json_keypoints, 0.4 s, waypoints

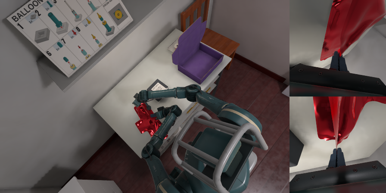R 662 -49 61, 48 13 -87, -14 99 7, 2. L 498 -43 57, 65 46 -60, 5 77 63, 2. Base. Camera 69 138 1247, 43 -19 -88, -70 -68 -20
{"right": {"points": [604.5, -64.4, 165.2, 663.9, -59.8, 60.5, 661.0, -38.5, 62.0]}, "left": {"points": [419.8, -97.8, 129.9, 498.5, -34.5, 64.2, 497.5, -51.2, 50.5]}, "base": [0.0, 0.0, 0.000]}

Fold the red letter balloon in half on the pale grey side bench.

{"right": {"points": [607.8, -64.9, 166.4, 667.5, -59.4, 62.0, 664.8, -39.6, 63.4]}, "left": {"points": [420.6, -99.2, 129.9, 498.5, -36.1, 63.2, 497.6, -51.5, 50.5]}, "base": [0.1, 0.1, 0.000]}
